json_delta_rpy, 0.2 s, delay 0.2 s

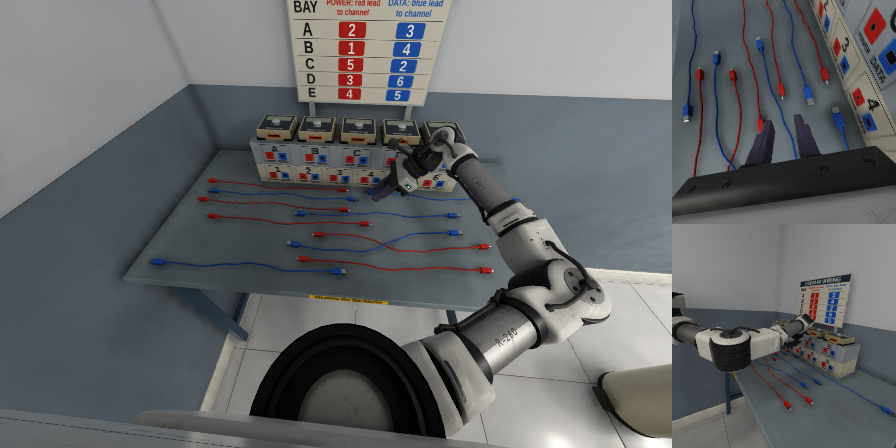R 760 -71 87, 1 64 -77, 100 -1 0, 28. Base. Head 5 50. Camera 247 7 544, 64 6 -76, 9 -100 0

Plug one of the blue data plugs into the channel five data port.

{"arm": {"position": {"x": 20.9, "y": 0.3, "z": -11.0}, "rotation": {"roll": -0.4, "pitch": -3.1, "yaw": -3.5}, "grip": 0.28}}
